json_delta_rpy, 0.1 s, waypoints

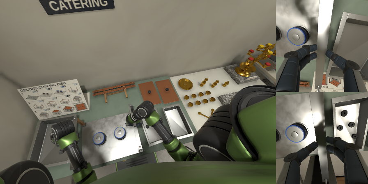R 308 -48 181, 1 -3 -100, -1 -100 3, 18, tips 0 -18 145, 12 17 145, -12 17 145. L 307 354 182, 0 -3 -100, 1 100 -3, 18, tips 0 16 144, 12 -18 146, -12 -18 146. Base. Camera 99 -17 930, 51 -13 -85, -25 -97 0

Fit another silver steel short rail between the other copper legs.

{"right": {"position": {"x": -0.1, "y": -0.1, "z": -1.0}, "rotation": {"roll": 0.2, "pitch": 0.4, "yaw": 0.0}, "grip": 0.03, "thumb": {"thumb_x": 0.0, "thumb_y": 21.7, "thumb_z": -9.4}, "index": {"index_x": 0.0, "index_y": -19.9, "index_z": -8.9}, "middle": {"middle_x": 0.0, "middle_y": -19.0, "middle_z": -8.1}}, "left": {"position": {"x": -0.2, "y": -0.6, "z": -1.0}, "rotation": {"roll": -0.3, "pitch": -0.1, "yaw": 0.4}, "grip": 0.02, "thumb": {"thumb_x": 0.0, "thumb_y": -22.2, "thumb_z": -10.1}, "index": {"index_x": 0.0, "index_y": 19.9, "index_z": -8.0}, "middle": {"middle_x": 0.0, "middle_y": 21.6, "middle_z": -8.8}}, "base": {"forward": -0.1, "left": -0.3, "turn_left": 0.0}}
